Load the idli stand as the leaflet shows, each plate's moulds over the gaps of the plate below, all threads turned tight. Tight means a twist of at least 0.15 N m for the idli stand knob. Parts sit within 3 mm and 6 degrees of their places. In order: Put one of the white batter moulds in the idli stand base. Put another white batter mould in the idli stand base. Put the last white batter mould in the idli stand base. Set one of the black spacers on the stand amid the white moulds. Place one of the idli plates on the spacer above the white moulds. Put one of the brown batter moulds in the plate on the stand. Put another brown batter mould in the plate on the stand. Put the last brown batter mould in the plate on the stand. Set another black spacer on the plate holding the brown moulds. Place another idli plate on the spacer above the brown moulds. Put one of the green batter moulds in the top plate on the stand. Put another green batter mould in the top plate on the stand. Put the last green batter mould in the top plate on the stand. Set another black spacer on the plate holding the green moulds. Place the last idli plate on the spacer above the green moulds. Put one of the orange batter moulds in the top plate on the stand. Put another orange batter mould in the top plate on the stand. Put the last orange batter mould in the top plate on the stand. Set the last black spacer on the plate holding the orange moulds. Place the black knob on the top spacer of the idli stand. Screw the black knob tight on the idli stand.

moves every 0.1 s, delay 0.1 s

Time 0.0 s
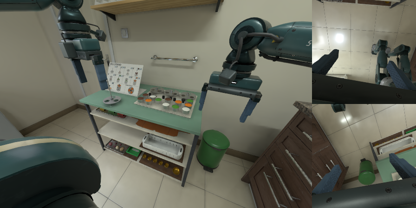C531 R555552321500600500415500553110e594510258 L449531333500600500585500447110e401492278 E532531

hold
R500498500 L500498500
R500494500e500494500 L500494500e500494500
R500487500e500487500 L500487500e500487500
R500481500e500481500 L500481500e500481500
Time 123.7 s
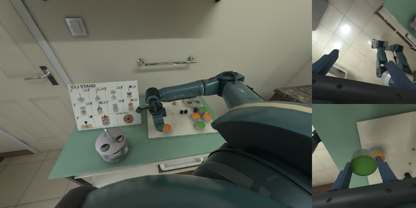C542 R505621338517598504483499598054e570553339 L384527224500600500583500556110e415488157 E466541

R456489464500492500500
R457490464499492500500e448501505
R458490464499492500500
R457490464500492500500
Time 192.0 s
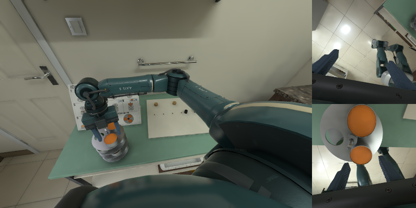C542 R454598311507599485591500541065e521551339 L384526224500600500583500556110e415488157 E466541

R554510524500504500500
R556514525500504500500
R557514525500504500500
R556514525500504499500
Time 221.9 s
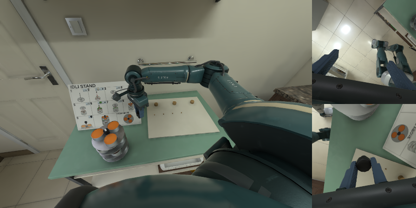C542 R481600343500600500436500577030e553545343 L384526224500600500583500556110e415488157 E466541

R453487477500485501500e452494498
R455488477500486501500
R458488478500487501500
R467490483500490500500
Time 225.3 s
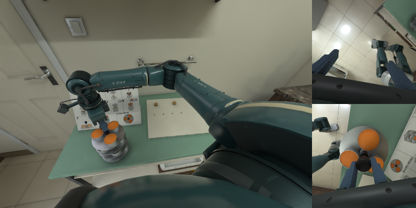C541 R445596320500600500450500586030e517543339 L384526224500600500583500556110e415488157 E466541

R500505499500558500500
R499505499500557500500
R499505499500557500500
R499505500500557500500
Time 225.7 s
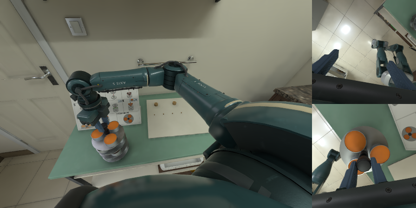C541 R445596320500600500528500596030e518544338 L384526224500600500583500556110e415488157 E466541

R499505500500558500500
R499505500500557500500
R499505500500557500500
R499505500499557500500
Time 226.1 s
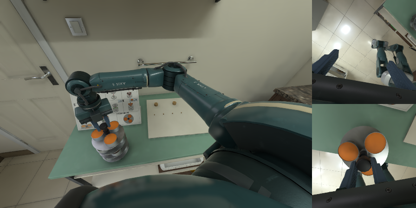C541 R445596320500600501589500546030e517545338 L384526224500600500583500556110e415488158 E466541

R499505500499557500500
R499505500500557500500e500499500
R499504501500557500500e500500500
R499505501500557500500
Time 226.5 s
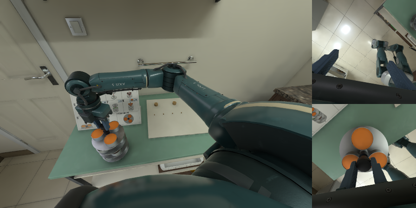C541 R444596320500600501594500467030e517545338 L384526224500600500583500556110e415488157 E466541

R499504501500554500500
R500504501500535500500
hold
R500504500
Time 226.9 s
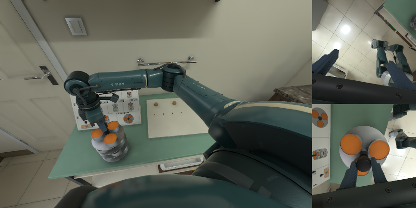C541 R444596320500600501554500416030e517546338 L384526224500600500583500556110e415488158 E466541

hold
R500500500
hold
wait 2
R500500500500500500512
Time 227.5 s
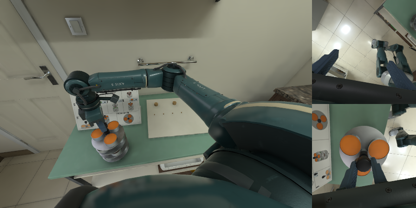C542 R444596320500600501550500413030e517545338 L384526224500600500583500556110e415488157 E466541

hold
hold
hold
R500500500500498500500
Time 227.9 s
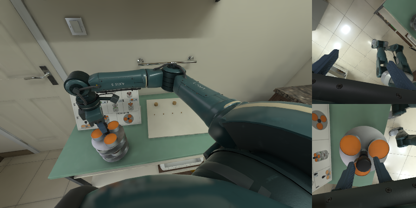C542 R444596320500600501550500413042e517545338 L384526224500600500583500556110e415488157 E466541

R500502500500480500500
R500503500500457500500
R501502500500442500500
R501500501500439500500
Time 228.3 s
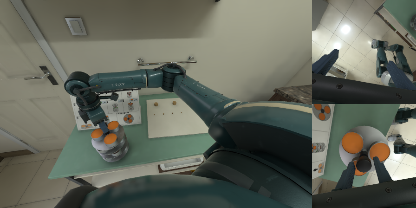C542 R444596320500600500573500432042e517546338 L384526224500600500583500556110e415488157 E466541

R501499501500437500500
R500499500500438500500
R500499500500438500500
R501499500500438500500
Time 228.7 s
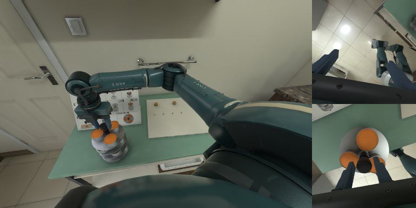C542 R444596320500600500599500514042e517545338 L384526224500600500583500556110e415488157 E466541

R501500500500438500500
R500500500500438500500
R500500500500438500500
R500500500500438500500
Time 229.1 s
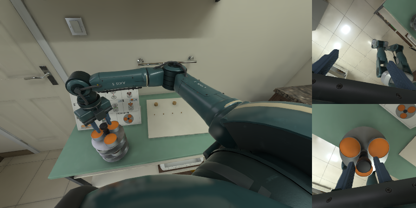C542 R445596320500600500551500586042e517544338 L384526224500600500583500556110e415488157 E466541

R500500500500438500500
R500500500500437500500
R500500500500437500500
R500500500500437500500
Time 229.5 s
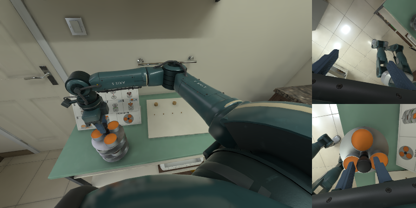C542 R445596320500600500466500594042e517543338 L384526224500600500583500556110e415488157 E466541

R500500500500439500500
R500500500500438500500
R500500500500437500500
R500500500500438500500
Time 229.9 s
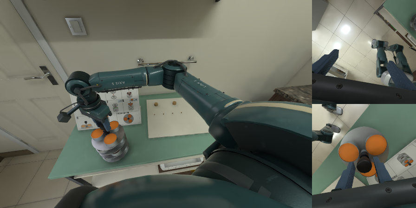C542 R445596320500600501405500531042e517543338 L384526224500600500583500556110e415488157 E466541

R500500500500438500500
R500500500500438500500
R500500500500438500500
R500500500500438500500
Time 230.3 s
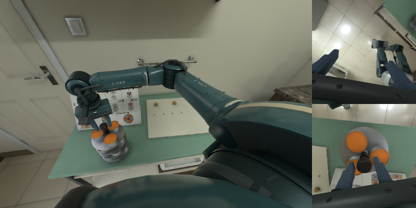C542 R445596320500600501416500445042e517543338 L384526224500600500583500556110e415488157 E466541

R500500500500437499500
R500500500500439499460
R500500500500457500460
R500500500500481500463
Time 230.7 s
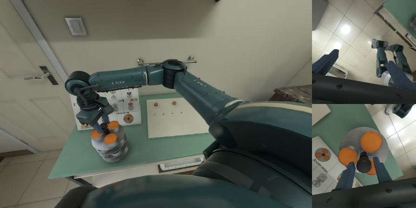C542 R445596320500600500489500401037e517542338 L384526224500600500583500556110e415488157 E466541

hold
R500500500500500500500
hold
hold
R500501500500523500500
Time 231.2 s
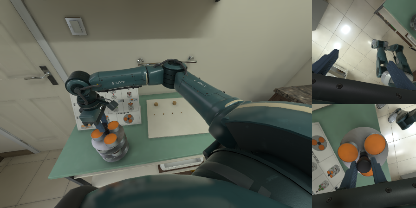C542 R445596320500600500506500400030e517542338 L384526224500600500583500556110e415488157 E466541

R500501500500546500500
R500501500500558500500
R500501500500558500500
R500501500500557500500
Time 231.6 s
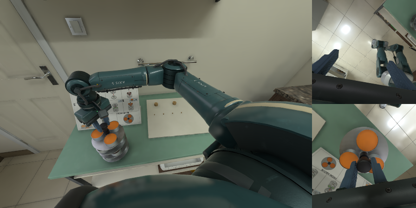C542 R445596320500600500446500416030e517543338 L384526224500600500583500556110e415488157 E466541

R500501500500558500500
R500501500500558500500
R500501500500558500500
R500501500500557500500e500499500
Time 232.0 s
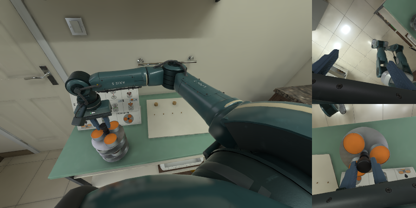C542 R445596320500600500401500483030e517543338 L384526224500600500583500556110e415488157 E466541

R500501500500557500500
R500501500500559500500
R500501500500559500500
R500501500500558500500
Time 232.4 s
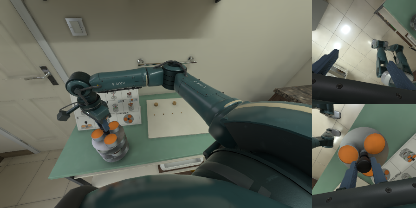C542 R445597320500600500421500561030e517543338 L384527224500600500583500556110e415488157 E466541

R500501500500557500500
R500501500500558500500
R500501500500559500500
R500501500500558500500
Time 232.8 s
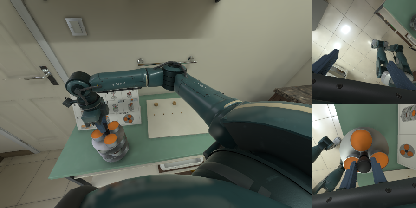C542 R445597320500600500491500600030e517544338 L384527224500600500583500556110e415488157 E466541

R500501500500558500500
R500501500500557500500
R500501500500557500500
R500501500500558500500e499498500
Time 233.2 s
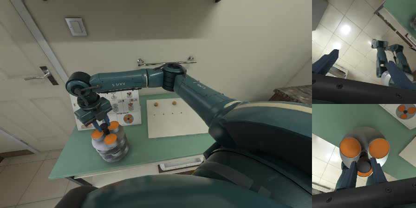C542 R445597320500600500568500573030e517545338 L384527224500600500583500556110e415488157 E466541

R500501500500558500500
R500501500500557500500
R500501500500558500500
R500501500500558500500
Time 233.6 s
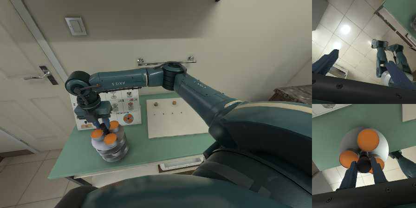C542 R445596320500600500600500509030e517544338 L384526224500600500583500556110e415488157 E466541

R500501500500558500500
R500501500500558500500
R500501500500554500500
R500501500500535500500
